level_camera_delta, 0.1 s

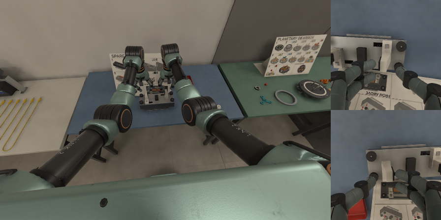R 11 553 526, -4 100 0, -99 -4 -11, 31, tips 0 -25 146, 12 23 146, -12 23 146. L -130 554 511, 4 100 0, -99 4 -11, 32, tips 0 25 145, 12 -24 147, -12 -24 147. Base. Camera 1530, 0 84 54, 100 0 0

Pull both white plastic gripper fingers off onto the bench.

R496511502500499500499t500500499i500501500m500501500 L502510502500499500501t500500500i500500500m500500500 B500500500
